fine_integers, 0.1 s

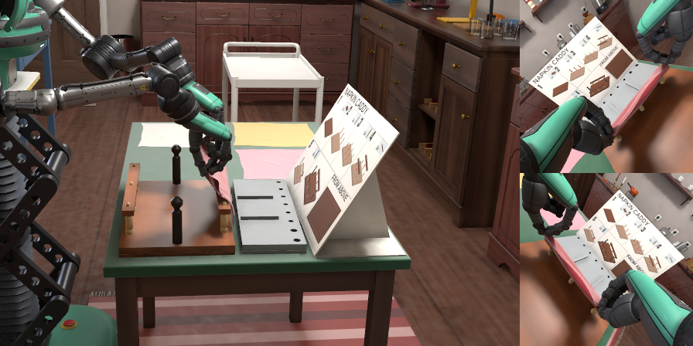R 457 -323 915, -1 1 -100, 94 34 0, 0, tips 14 35 125, 21 45 119, 4 49 120, -10 38 59, -21 37 55. L 458 -126 914, -1 -3 -100, -94 34 0, 0, tips 11 -35 125, 20 -45 119, 4 -49 120, -10 -38 58, -21 -37 55. Base. Camera 385 -1682 1406, 12 93 -34, 99 -12 3
45714,-32262,91458,-17923,-25651,-121,0,1357,3505,12453,2069,4484,11891,402,4871,12043,-979,3782,5879,-2120,3738,5475,45819,-12639,91392,17859,-25549,309,0,1107,-3455,12464,2021,-4469,11896,423,-4862,12018,-1016,-3812,5822,-2130,-3731,5475,0,0,0

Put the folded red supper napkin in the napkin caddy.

44724,-32303,90777,-17930,-25560,-126,1,1344,3699,12410,2052,4317,11767,403,4855,12033,-991,3787,5888,-2057,3716,5506,44830,-12634,90789,17862,-25521,196,39,1225,-3716,12411,1991,-4376,11826,429,-4791,11977,-1029,-3765,5882,-2043,-3712,5502,-2,0,0
